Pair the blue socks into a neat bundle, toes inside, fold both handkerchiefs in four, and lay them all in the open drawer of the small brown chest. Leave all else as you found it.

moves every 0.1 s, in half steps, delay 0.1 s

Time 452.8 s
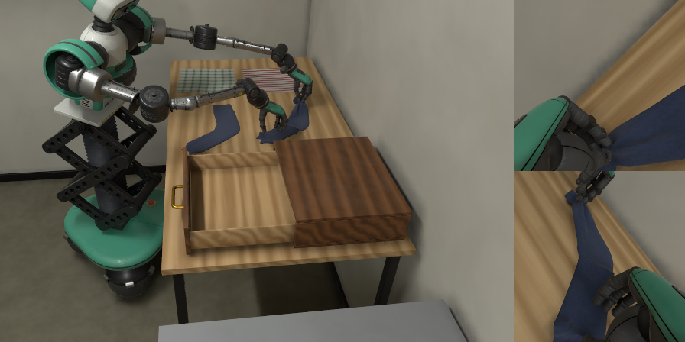C537 R518734633499600500585501552039t515520624i521574625m504574626r487574621l473576609e421687589 L553736695500600500400500504000t516461625i522447626m504450625r488453622l473451610e450684730

R500524500
R498540499500498497500
R498540499
R498530499500500500500
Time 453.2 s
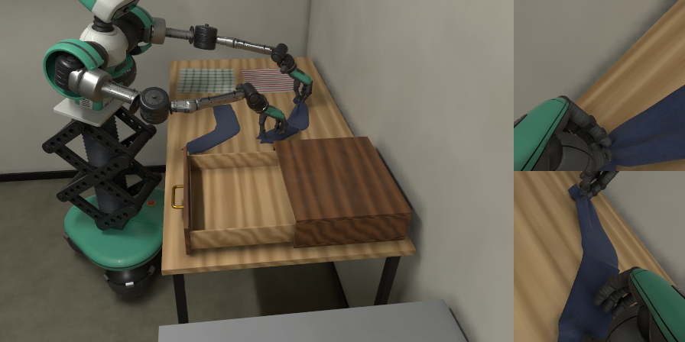C537 R518740633500600500585500553039t515520624i521574625m504574626r487574621l473576609e420689589 L553736695500600500400500504000t516461625i522447626m504450625r488453622l473451610e450684730

R500520500
R498516499t500501500
R498516499
hold
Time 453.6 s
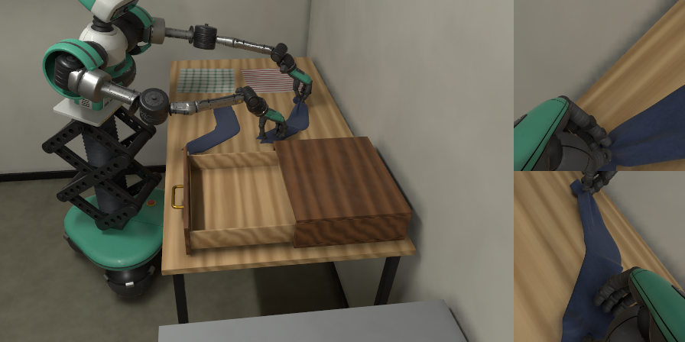C537 R518742633500600500585500552038t515520624i521573625m504573625r487574621l473576609e420691590 L553735695500600500400500504000t516461625i522447626m504450625r488453622l473451610e450684730

R498514499t500501501
Rt500504500i500497500m500496500r500496500l500495500
R500512497t500505500i500496500m500495500l500494500
Rt500505500r500496500
Ri500496500m500495500r500496500l500495500
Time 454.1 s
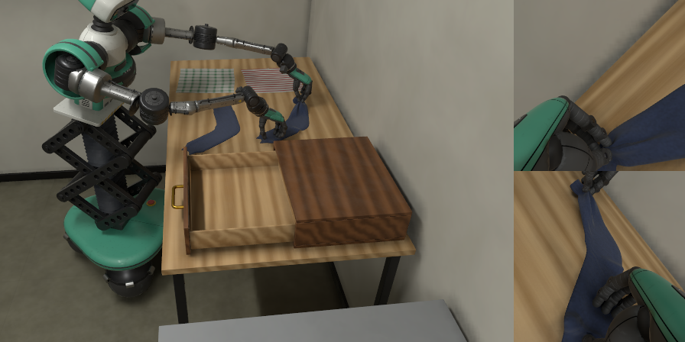C537 R518742633500600500585500553034t515521624i521570625m504569625r487570621l472571609e420691590 L553736695500600500400500504000t516461625i522447626m504450625r488453622l473451610e450684730

Rt500505500i500496500m500496500r500496500l500495500
Rt500505500m500496500r500496500l500495500
Rt500506500i500496500m500496500r500496500l500495500
Rt500506500m500496501r500496500l500496500
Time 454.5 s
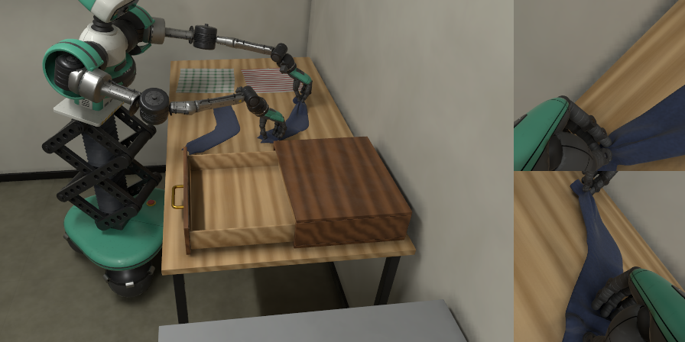C537 R518742633500600500585500553027t515524625i521566625m504565625r487566621l472565609e420691590 L553736695500600500400500504000t516461625i522447626m504450625r488453622l473451610e450684730

Rt500506499i500496500m500496500r500496500l500496500
Rt500501499i500496500m500495500r500496500l500496500
R500512497m500495500r500496500l500496500
Ri500496500m500495500r500496500l500496500
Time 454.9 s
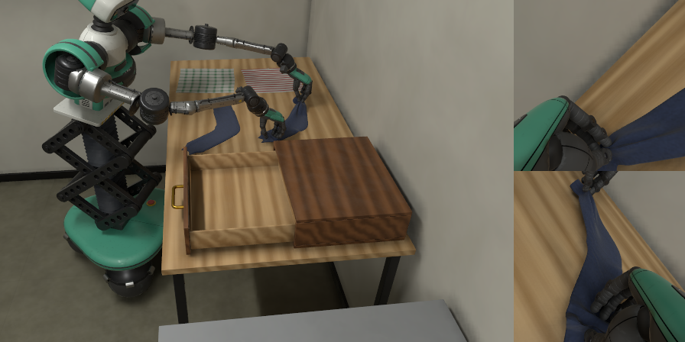C537 R518742633500600500585500553019t514527624i521562625m504560625r487561621l472560609e420691590 L553736695500600500400500504000t516461625i522447626m504450625r488453622l473451610e450684730

Ri500496500m500495500r500496500l500496500
R498512496m500495500r500495500l500496500
Ri500497500m500495500r500495500l500495500
Ri500497500m500495500r500495500l500495500
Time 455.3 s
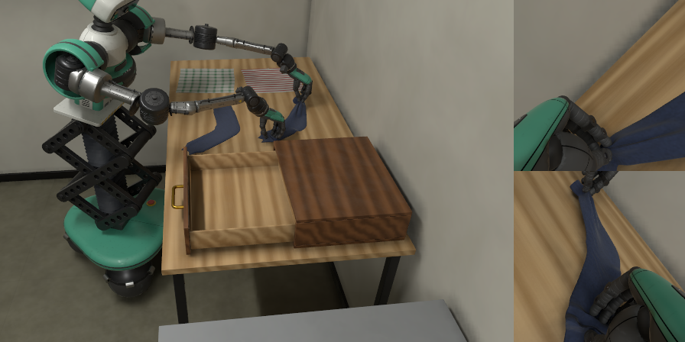C537 R518742633500600500585500553015t514526624i521557625m504555625r487555621l472555609e420691590 L553736695500600500400500504000t516461625i522447626m504450625r488453622l473451610e450684730

R498514496t501500501i500497501m500495501r500495500l501495500
Ri500497501m500495501r500495500
R498514496i500497500m500501500r500495500
R498514496i500495500l500499500
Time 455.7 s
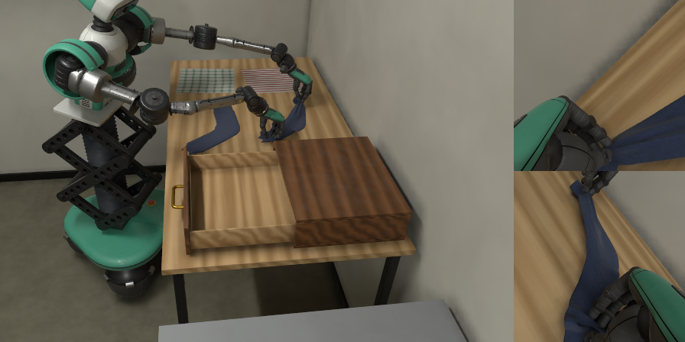C537 R518742633500600500585500553010t514526624i521552625m504549626r487549622l473550609e420691590 L553735695500600500400500504000t516461625i522447626m504450625r488453622l473451610e450684730

Ri500496500
Ri500496499
Rt501510499m500498500
R500512497499500502500t502518496i499494498m500496499
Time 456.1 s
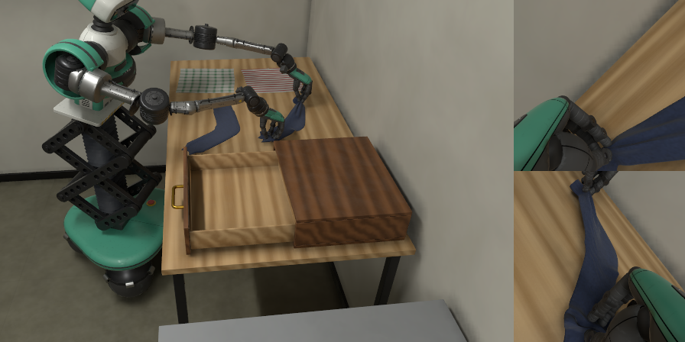C537 R518742633500600500585500553007t515527624i521547624m504552625r487547622l472549609e420691591 L553736695500600500400500504000t516461625i522447626m504450625r488453622l473451610e451684730

Rt503527491i499492496m501493497
R501512498500500503500t503526491i499490495m501493497
Ri499489495
hold
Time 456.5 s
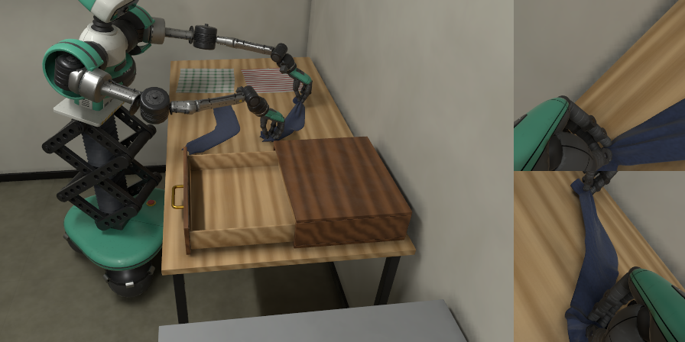C537 R518742633498600500585501553000t515533624i519548625m505548624r487547622l472549609e420690591 L553736695500600500400500504000t516461625i522447626m504450625r488453622l473451610e450684730

Rt503523492
hold
Ri502487495
Rm500494498
R500502497498500499500t504523492
R500488497t504524491i502487494
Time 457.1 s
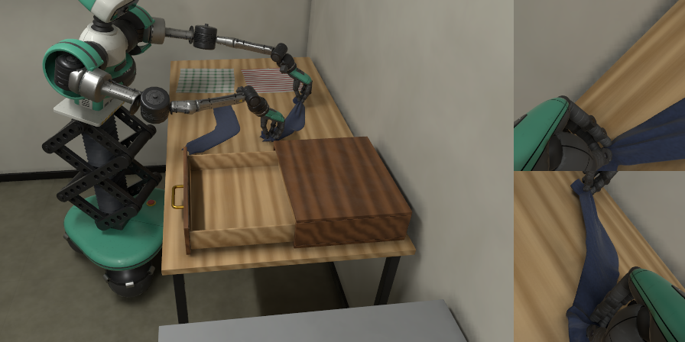C537 R518742633498600500585501553000t514533624i517549625m505548624r487547622l472549609e420690592 L553735695500600500400500504000t516461625i522447626m504450625r488453622l473451610e450684730

R500474497500500497500m500494497
R498462499t503524491i500486494
R498470499t502524491m501493496
R500484500501500498500i494489495
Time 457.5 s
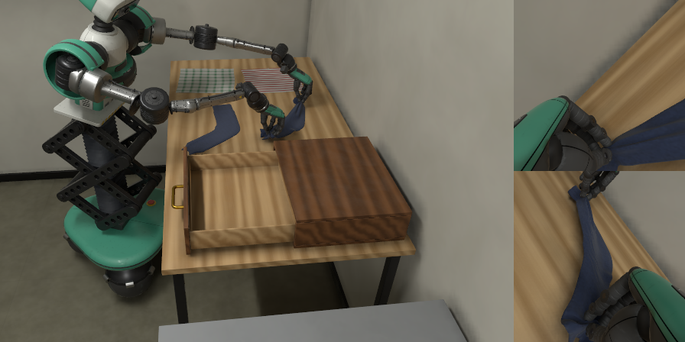C537 R518737633500600499585500553000t515535624i525547625m503548625r487547622l472549609e420689589 L553736695500600500400500504000t516461625i522447626m504450625r488453622l473451610e451684730

hold
Rm501493497
hold
hold
R486470500 L482470497
